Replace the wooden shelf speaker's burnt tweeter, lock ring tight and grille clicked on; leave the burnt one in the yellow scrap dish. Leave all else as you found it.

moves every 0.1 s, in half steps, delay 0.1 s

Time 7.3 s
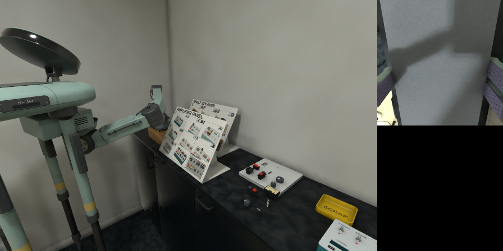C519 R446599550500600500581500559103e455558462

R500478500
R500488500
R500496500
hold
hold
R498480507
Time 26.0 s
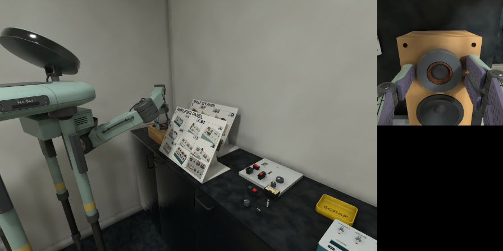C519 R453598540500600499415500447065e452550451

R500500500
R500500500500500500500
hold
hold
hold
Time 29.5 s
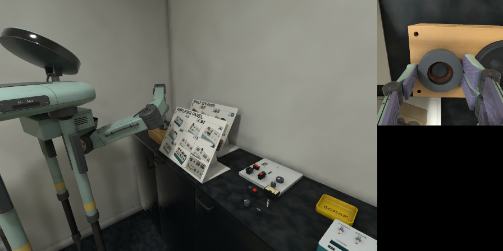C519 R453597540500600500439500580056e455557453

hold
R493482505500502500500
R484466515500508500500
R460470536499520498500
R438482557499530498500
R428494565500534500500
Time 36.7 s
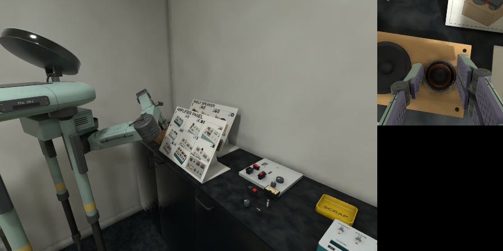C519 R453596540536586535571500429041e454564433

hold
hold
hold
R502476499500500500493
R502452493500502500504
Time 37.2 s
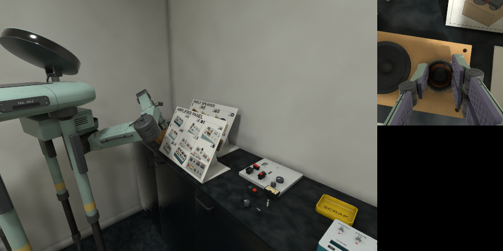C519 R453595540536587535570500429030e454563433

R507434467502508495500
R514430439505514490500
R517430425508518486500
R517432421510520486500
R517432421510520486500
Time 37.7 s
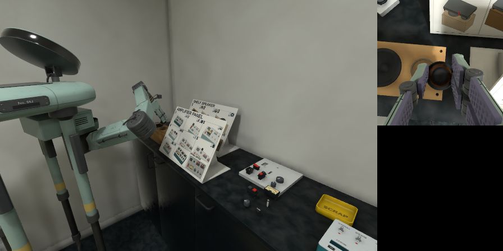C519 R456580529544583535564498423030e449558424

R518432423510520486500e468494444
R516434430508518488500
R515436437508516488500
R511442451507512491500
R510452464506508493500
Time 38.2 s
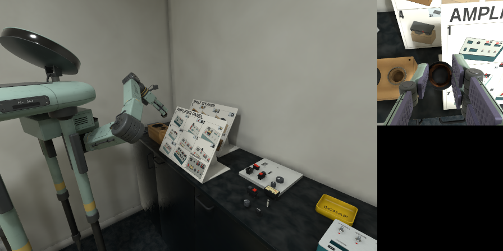C519 R460560508560572533549499413030e439556408

R506474481503504497500
R502492493
R500500500499502498500
R500500500
hold
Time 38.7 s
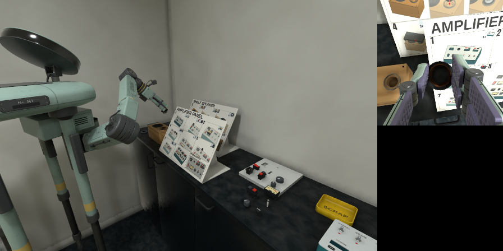C519 R461555505563570533546500411030e438555406

hold
hold
B500498499
B499495497
B499490494
B498484490
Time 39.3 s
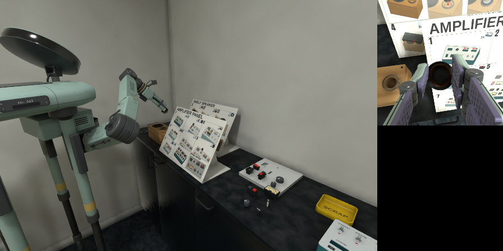C519 R462555504563570532546500411030e438555405

B498478487
B497474485
B497470482
B496466479
B496463477
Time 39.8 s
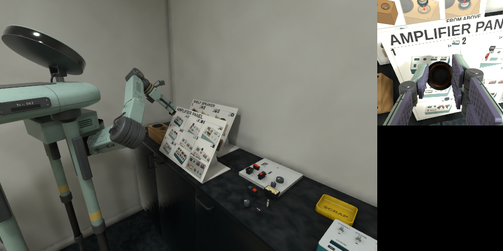C519 R478555488565570529541500409030e450555389

B496460476
B496459475
B495457474
B495456474
B495457474
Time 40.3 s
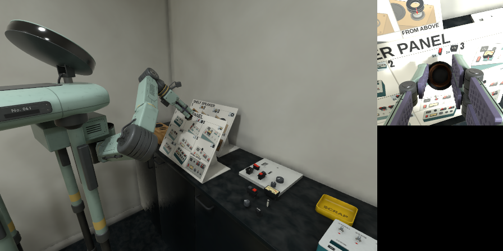C519 R502555461567570523532500405030e465555365

B495459475
B495460475
B496462477
B496466479
B497470481
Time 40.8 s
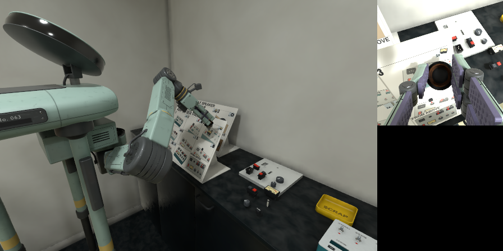C519 R523555432569570517523500403030e477555341

B497474484
B498478487
B498482490
B499488493
B499494496
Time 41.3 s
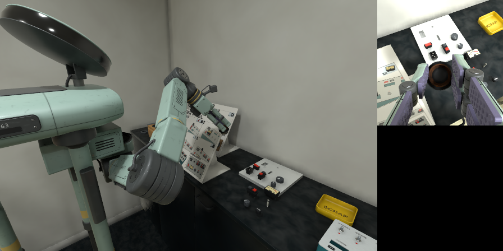C519 R533555416570570513519500402030e482555329

hold
hold
hold
hold
hold
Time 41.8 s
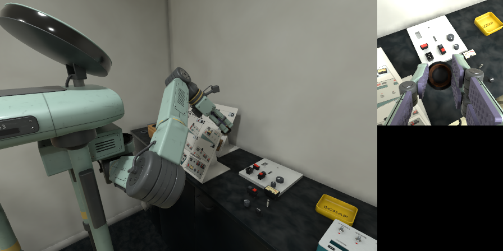C519 R534555414570570512518500402030e483555327

R519508492499502498500
R542518482499504496500
R566530471499506493500
R581538465498506491500
R591542460498508491500
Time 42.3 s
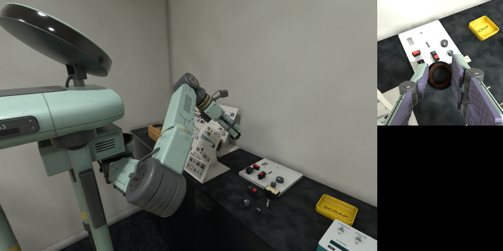C519 R547561409573568509514498401030e483560325

R592544459498510491500
R592544459499510493500
R592544459499508493500
R595546459499508496500
R592546459500510500500
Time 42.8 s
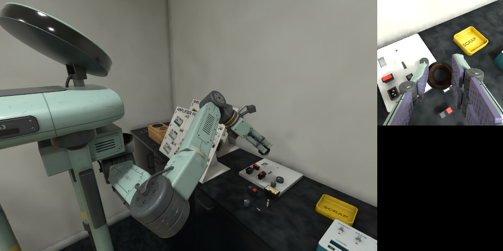C519 R572573398577564502506497400030e486570324

R591546460501510504500
R592546462502508506500
R592546462503508510500
R593548460503508513500
R591548460502508516500
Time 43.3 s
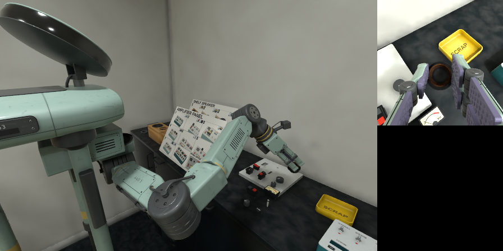C519 R597586388571571498498498400030e494575330

R587548463503508518500
R589550461503508520500
R586550464503506520500
R580548466502506519500
R571544470502506516500
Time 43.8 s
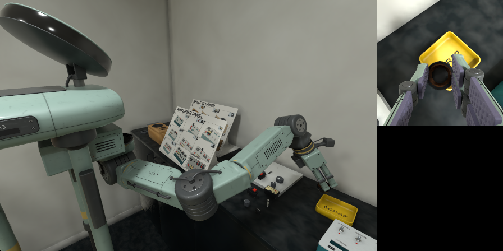C519 R620599378555583496492500400030e507576345

R552538480501506512500
R535530486501504507500
R518518494
hold
R500500500500500500500
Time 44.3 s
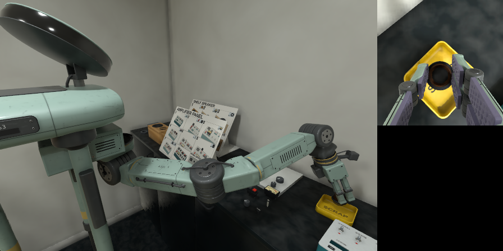C519 R628606374550587495489500401030e513576355

hold
hold
hold
hold
R496518498
R492536493
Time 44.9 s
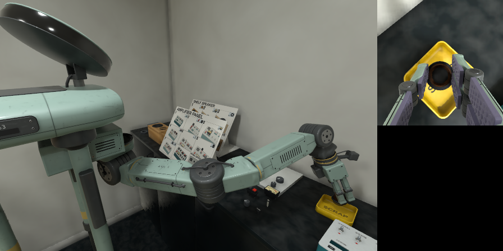C519 R628606374550587495489500401030e513576355

R495540494
R499528498
R500520500
R500512500
hold
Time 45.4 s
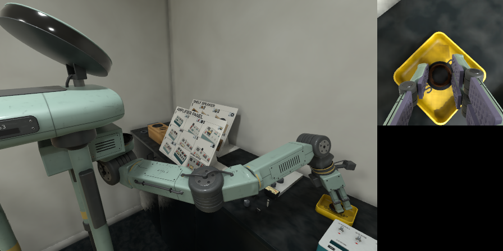C519 R627615373550587495489500401030e512581352

hold
R500502500500500500514
R500500500
hold
hold
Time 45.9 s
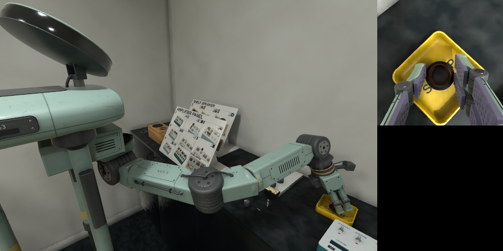C519 R627615373550587495489500401044e512581352

hold
R498476504
R495452509502498499500
R484434528501494494500
R473428546501492492500
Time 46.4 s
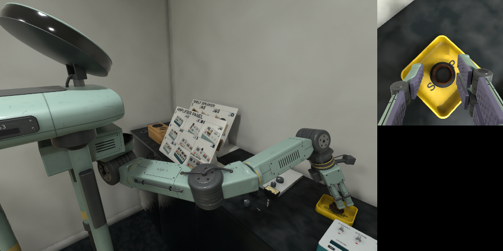C519 R626608375551586496490501400044e512579352

R467424561501490489500
R462430562501490489500
R462432565503488488500
R462432565502488486500
R463430569502488486500e492484493
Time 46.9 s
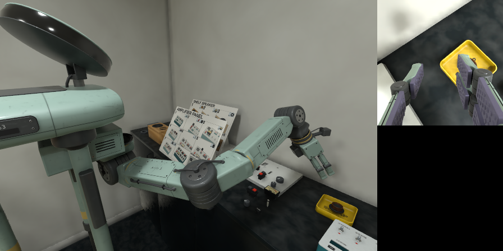C519 R617589391560580502500503400044e508572347

R463432567502488486500
R463432567502488486500
R462432565500490487500
R462434568499490486500
R462436568499490486500
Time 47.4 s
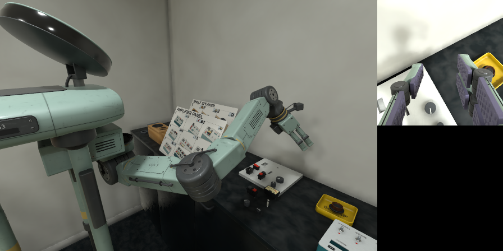C519 R606570409570571509511502401044e506567346

R463438564500490487500
R465442560501492489500
R471452550501494492500
R479464539501496494500
R487480523
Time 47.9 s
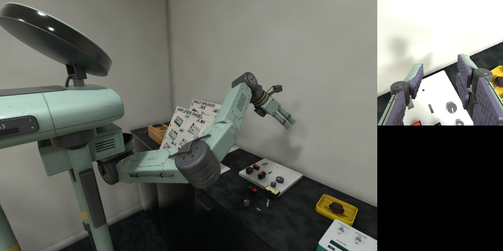C519 R597555425576563514518501402044e506558350

hold
R500500500
hold
hold
B500503502
B501508504
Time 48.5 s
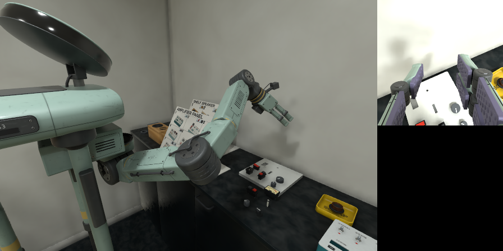C519 R596554426577563515518501402044e506558351

B501513507
B502518510
B502523513
B502528515
B502532517
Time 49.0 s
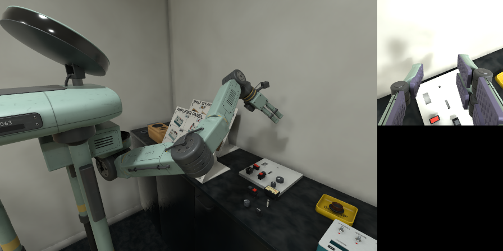C519 R588554441576563517522501402044e499558364

B503535520
B503538522
B503540522
B504542523
B504543524
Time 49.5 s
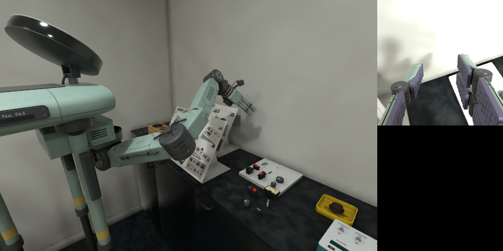C519 R569554472574563523529501404044e486558389

B503544525
B503543524
B503542524
B503540522
B503538521
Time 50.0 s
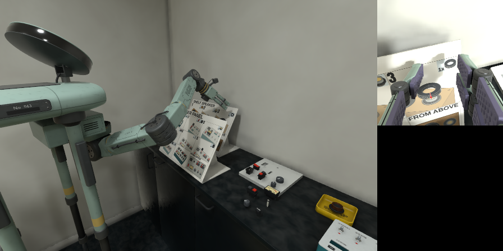C519 R544554506572563530538501407044e468558415

B503535520
B503531518
B503528516
B502524513
B501519510
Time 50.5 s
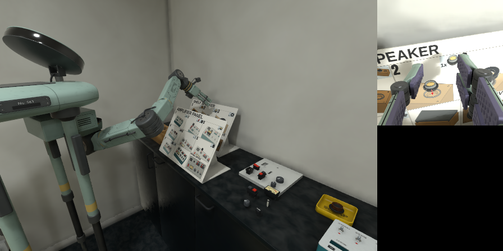C519 R524554527570563534543501410044e457558430

B501513507
B501507504
hold
hold
hold
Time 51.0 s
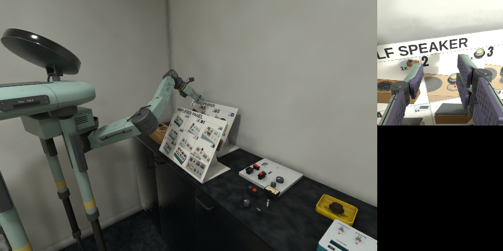C519 R517554535569563536545501411044e451558437

hold
hold
R481494516503498501500
R460490535504496500500
R441500557509492501500
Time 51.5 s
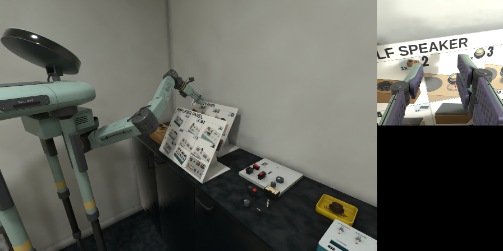C519 R514553537569562537546502411044e452557438

R430516573511490500500
R431532581510490503500
R430538585510490503500
R437542585508490503500
R439546586504490505500
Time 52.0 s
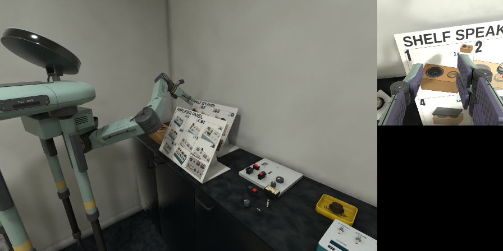C519 R498558555565560547552510415044e454560444

R445550586500490506500
R446554588497490510500
R454556585493494509500
R456562586489494511500
R460566584484494513500
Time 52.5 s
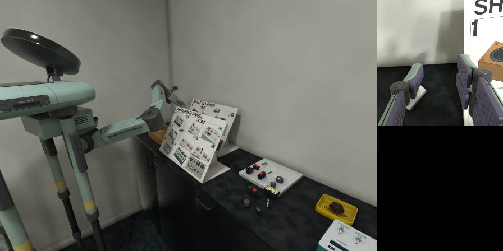C519 R483572578557564551558513420044e456562462

R465570580480496514500
R470574576480496514500
R474578570480496514500
R481580557479498512500
R487578544481498512500
